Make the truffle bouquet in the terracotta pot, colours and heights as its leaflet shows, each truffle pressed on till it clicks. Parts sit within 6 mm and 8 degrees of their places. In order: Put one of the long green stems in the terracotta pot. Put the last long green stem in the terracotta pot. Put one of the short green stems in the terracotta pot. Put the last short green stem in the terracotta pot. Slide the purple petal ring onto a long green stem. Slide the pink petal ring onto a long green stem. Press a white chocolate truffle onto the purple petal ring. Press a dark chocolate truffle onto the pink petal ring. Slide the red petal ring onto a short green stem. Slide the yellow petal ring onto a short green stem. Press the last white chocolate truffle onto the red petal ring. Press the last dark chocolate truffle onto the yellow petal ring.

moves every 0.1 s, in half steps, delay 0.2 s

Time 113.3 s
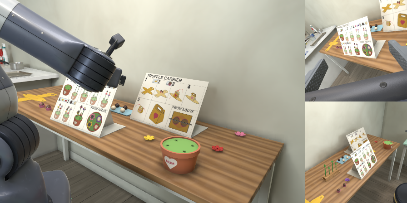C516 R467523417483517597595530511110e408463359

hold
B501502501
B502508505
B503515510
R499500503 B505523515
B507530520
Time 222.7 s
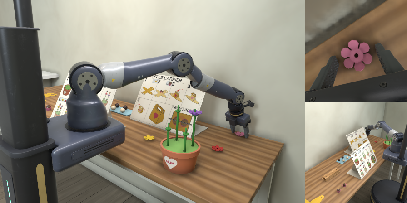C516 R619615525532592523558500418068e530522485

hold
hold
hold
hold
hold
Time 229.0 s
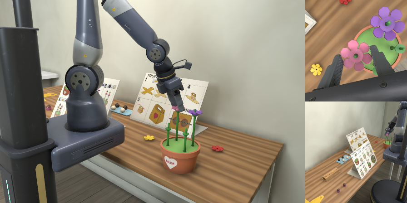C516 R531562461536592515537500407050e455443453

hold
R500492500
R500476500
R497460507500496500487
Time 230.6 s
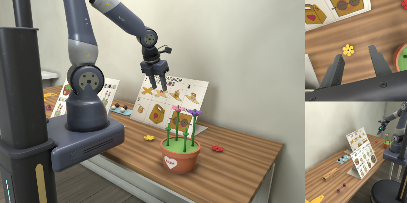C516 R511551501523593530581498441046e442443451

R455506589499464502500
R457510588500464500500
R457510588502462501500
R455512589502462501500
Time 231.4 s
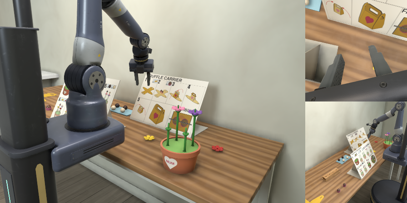C516 R492555540504593536600499494046e455444468

R457522584500462500500
R457524584500462500500
R457526584502462501500
R458528582501464503500
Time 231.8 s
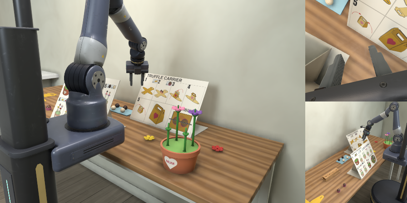C516 R482560559493593535598499522046e459449484

R457530584501464503500
R457530584500462500500
R459532580500464500500
R460538578502466501500
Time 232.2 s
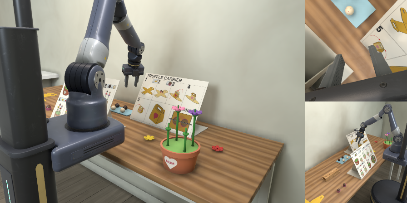C516 R473566578483593531588500548046e461457500

R460548574502466501500
R465556568502468501500
R469566559502472501500
R476574544500478500500
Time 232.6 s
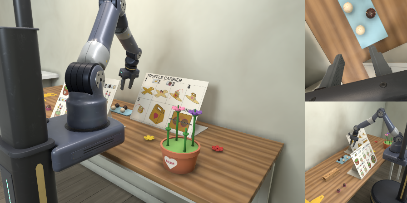C516 R464576595476594525572500569046e461470517

R483580530500486500500
R491572518502492501500
R497550507
R500530500
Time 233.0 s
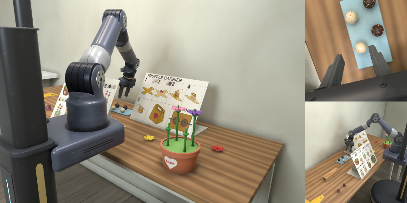C516 R459593604472594521561501579046e461485528

hold
R501500498500500500500
hold
hold
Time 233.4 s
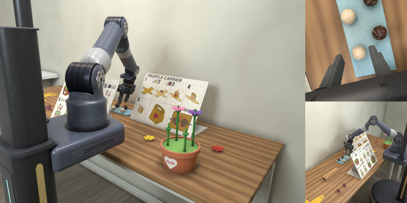C516 R459599605472593521561500580046e461487530

R500498496
R500500496
R501508498
R501518498
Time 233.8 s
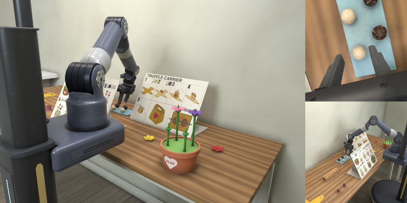C516 R459599605472593521561500580046e461487530

R501530498
R501540498
R499540497
R499532497
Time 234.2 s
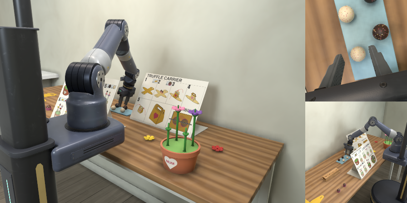C516 R459606605471594521561501580046e462492532

R499522497
R502514496
hold
R501500498
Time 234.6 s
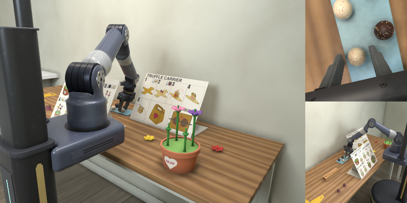C516 R459611605471593521561501580046e462496534

hold
hold
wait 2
R500496496
R500494496
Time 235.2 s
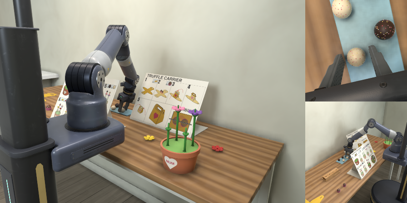C516 R459612605471593521561501580046e462496534

hold
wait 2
R500498496500500500474
hold
hold
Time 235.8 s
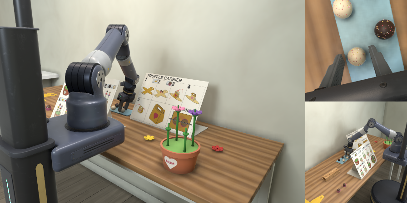C516 R459611605471593521561501580046e462496534

hold
hold
hold
R501490498
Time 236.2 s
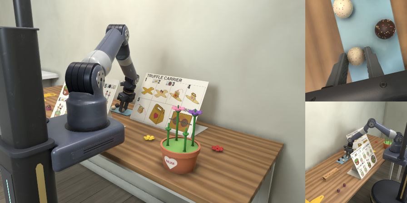C516 R458611605471594521561501580030e462495534

R501474498
R500450496
R501422494
R505402489500504500500
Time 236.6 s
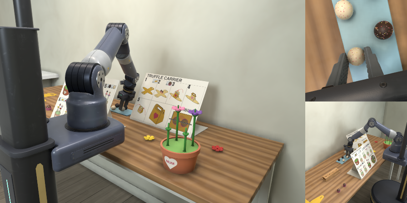C516 R459608605472594521561500580030e462494533

R510396478500506500500
R516400468500510500500
R519406456500514500500
R527414444500518500500
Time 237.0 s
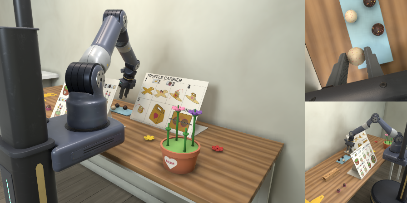C516 R461584601473593523564500577030e461476522

R532426433500522500500
R537436424500524500500
R541446415499526502500
R545458411497530501500
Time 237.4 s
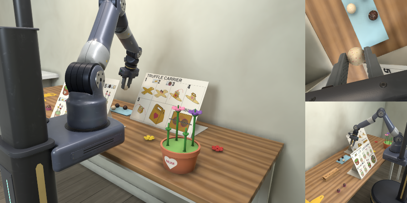C516 R467568587477593528576499565030e461461506

R546466409498530499500
R544472408500530500500
R547472407500532500500
R547474407498532499500
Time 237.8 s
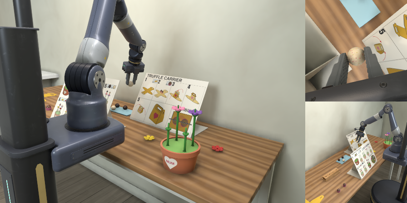C516 R477560567483593532589500546030e460451488

R548476405498530499500
R548478405498530499500
R548480405498532499500
R547484407500532500500
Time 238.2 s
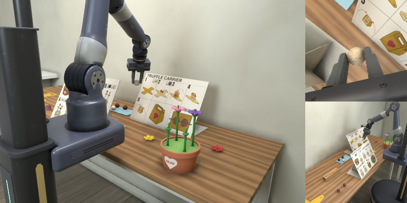C516 R487554547491593535597500524030e457445471

R548486405500532500500
R549486404498532499500
R548488405498530499500
R549492404498530499500
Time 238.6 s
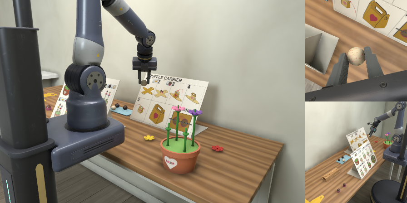C516 R498551526500593537600500500030e450443458

R551494405498532499500
R551496405498532499500
R551498405498532499500
R551500405497532501500
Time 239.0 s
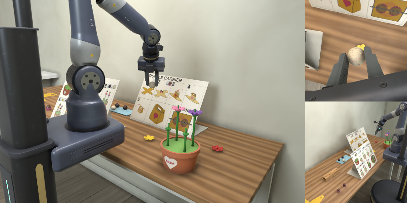C516 R508549505509593536597500476030e444443453

R551502405497532501500
R551502405498530499500
R551502403498530499500
R551504403498532499500
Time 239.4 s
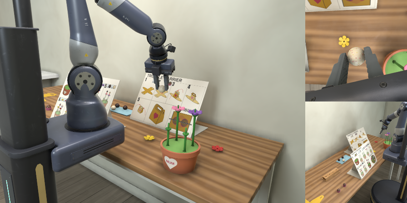C516 R518549483516593532589501454030e443443453

R552504401498532499500
R550504402498530499500
R548502405498530499500
R542502423498526499500
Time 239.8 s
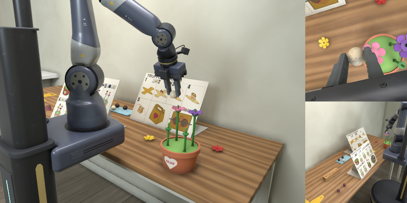C516 R529550462523593528576501435030e449443453

R531502444497518501500
R518502467497510501500
R507500486500504500500
hold
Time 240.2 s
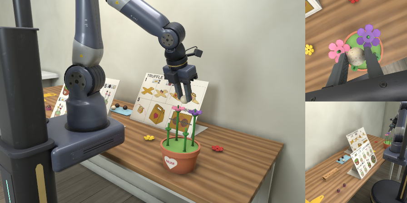C516 R535551449527594523566500425030e455443451

hold
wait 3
R501502503
hold
R499502502
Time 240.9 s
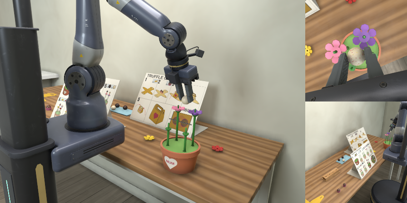C516 R535550449527593524565500424030e455443451

hold
hold
R515500501
R530500501
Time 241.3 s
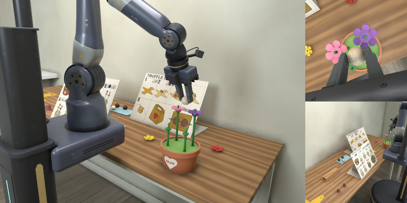C516 R535551449527593524565500424030e455443451

R537504502
R534506503
R525510503
R515512501
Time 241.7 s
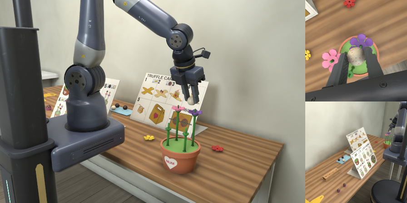C516 R543552450527593524565500424030e462444450

R507512499
R500512500
R499514502
R500516500
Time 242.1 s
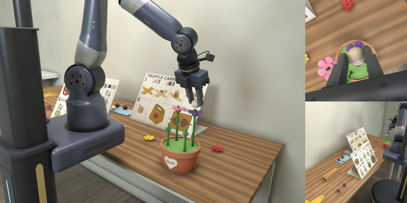C516 R545555450527593524565500424030e465445449

R500516500
R498516499
R498516499
R500514500
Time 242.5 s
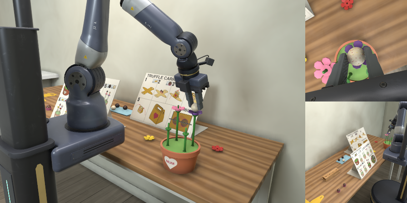C516 R545558450527593524565500424031e468446449

R497516501
R497516501
R499516502
R499516502
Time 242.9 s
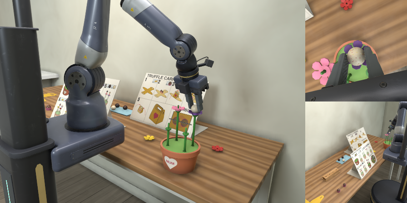C516 R545559450528593524565500424031e468446448

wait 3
R499508502
R499500502498500504510
R499498502
hold
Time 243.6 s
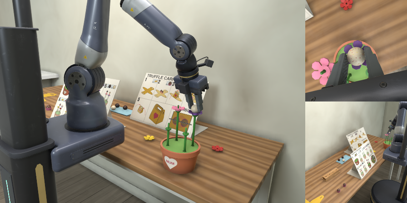C516 R545559449528593524565500424031e468446448

hold
hold
hold
hold
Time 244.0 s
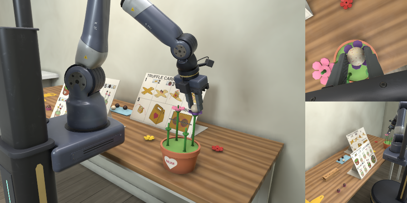C516 R545558450527593523565500424031e468446449

hold
R498498499
R495486497
R491470496500500500506
R485450495
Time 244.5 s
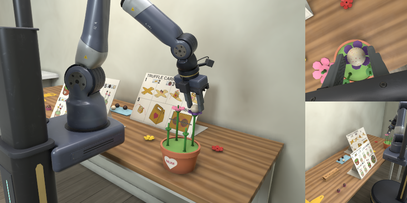C516 R544558450527594523565500424041e467445449

R477442502500496500500
R469454527501492498500
R465476554500488500500
R461492577500484500500
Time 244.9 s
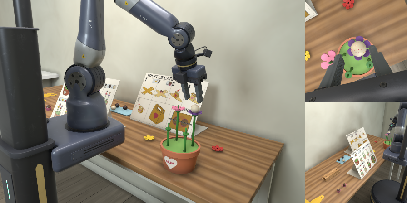C516 R540547450527593524567500425047e455443451

R458500591502480501500
R456502596502480501500
R456504596502480501500
R455504598502480501500
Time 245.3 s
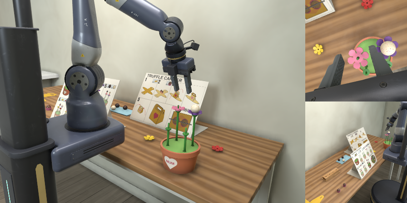C516 R532546467523593527575500434047e447443453

R455502598502480501500
R456502596502480501500
R457504597503480499500
R457504599503480499500
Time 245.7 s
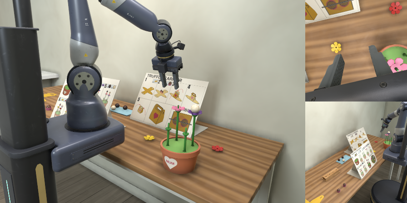C516 R523546486520593530583500445047e444443453

R455506598502480501500
R455508598502478501500
R457508597502478501500
R457510595502480501500
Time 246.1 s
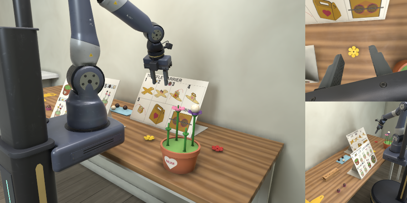C516 R512548511515593533592500460047e447443455

R456512596502480501500
R457514597502480501500
R458516595502480501500
R458520595502480501500
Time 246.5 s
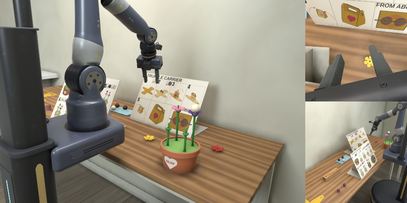C516 R502550532509593535597500475047e453444463

R457522597502480501500
R456522596502480501500
R457524595504480502500
R458526595504480502500
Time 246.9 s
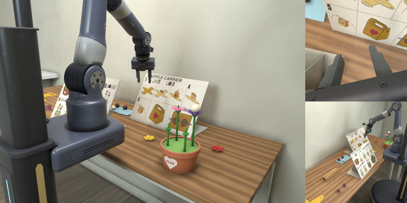C516 R493554553504593536599500489047e458447477

R459528594502480501500
R457528593503480499500
R457530595503480499500
R459530594502480501500
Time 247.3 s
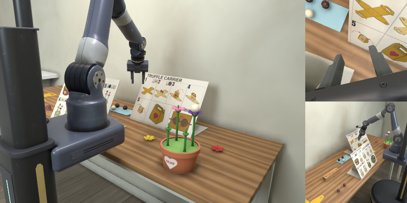C516 R483560574498593536600500504047e460453493

R459530594502478501500
R458532591502480501500
R459534589502482501500
R462542584502482501500
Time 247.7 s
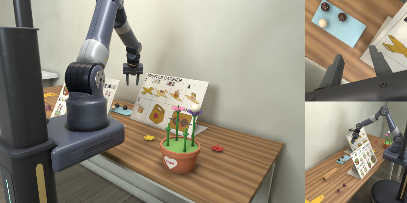C516 R474567594493593536598500520047e459463509

R465550576502482501500
R470560566502486501500
R476570555503488499500
R483578540503490499500
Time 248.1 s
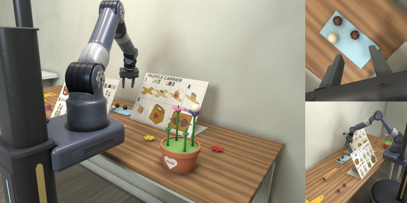C516 R465577612488593535595500533047e458478524

R487578527502494501500
R496562513
R501544503
R501520498
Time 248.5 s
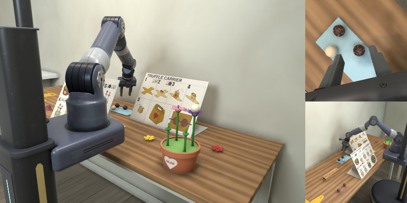C516 R461594621485593534592500538047e458491533

hold
hold
hold
hold
